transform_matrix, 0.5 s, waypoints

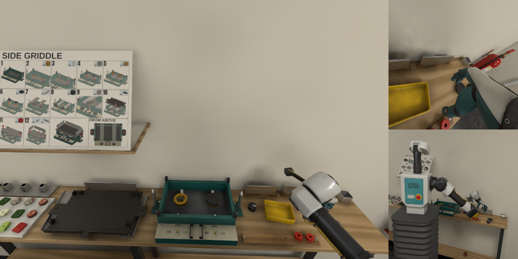R 412 -566 87, -1 1 -100, 40 -92 -1, 71, tips 15 4 125, 24 90 125, 6 90 125, -10 41 66, -21 39 60. Base. Head -13 28. Camera 86 -27 680, 85 -20 -49, -23 -97 0
matrix: 0.917 0.400 -0.008 0.412 0.400 -0.917 0.006 -0.566 -0.005 -0.008 -1.000 0.087; gripper: 0.071; thumb: 0.015 0.004 0.125; index: 0.024 0.090 0.125; middle: 0.006 0.090 0.125; ring: -0.010 0.041 0.066; little: -0.021 0.039 0.060
base: 0.000 0.000 0.000
head: -0.228 0.491

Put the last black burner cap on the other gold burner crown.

matrix: 0.871 0.491 0.000 0.374 0.491 -0.871 -0.003 -0.658 -0.001 0.002 -1.000 0.043; gripper: 0.072; middle: 0.006 0.091 0.125; ring: -0.010 0.041 0.065
